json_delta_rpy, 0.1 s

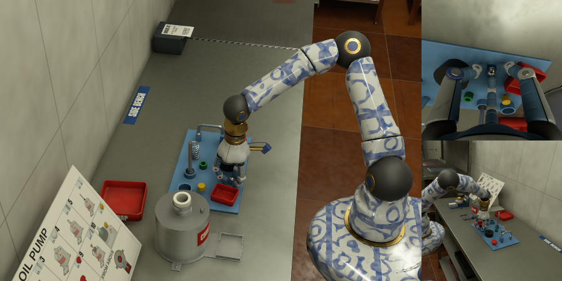R 458 -108 28, 0 0 -100, 36 93 0, 22, tips 0 -19 147, 16 9 147, -17 9 147. Base. Camera 374 1039 1159, 10 -75 -65, -99 -15 2

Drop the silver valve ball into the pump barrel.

{"arm": {"grip": 0.10, "thumb": {"thumb_x": 0.0, "thumb_y": 3.3, "thumb_z": -2.0}, "index": {"index_x": -4.8, "index_y": -2.3, "index_z": -2.9}, "middle": {"middle_x": 3.8, "middle_y": -2.2, "middle_z": -2.9}}}
